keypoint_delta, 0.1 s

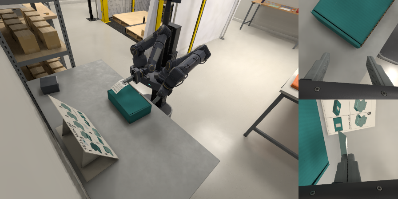R -101 710 904, -77 17 -61, -14 -98 -11, 0. L 116 684 733, -37 92 13, 34 1 94, 67. Base. Camera 885, 7 69 72, 99 -10 0

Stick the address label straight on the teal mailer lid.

R515504492500503500500503499 L462500498496499497521508499 B500500500
